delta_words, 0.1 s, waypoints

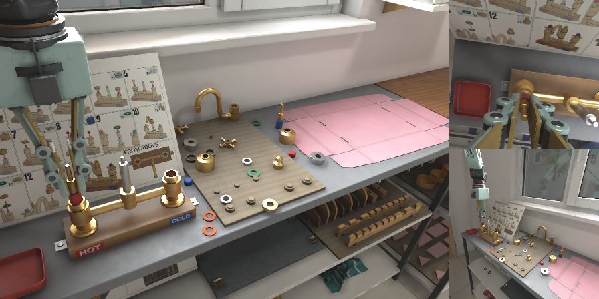R -246 374 443, 0 100 0, 88 0 48, 14. Camera 1303, 3 56 83, 100 -5 0

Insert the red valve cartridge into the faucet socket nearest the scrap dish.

R down 14 tipaway 0 close 4
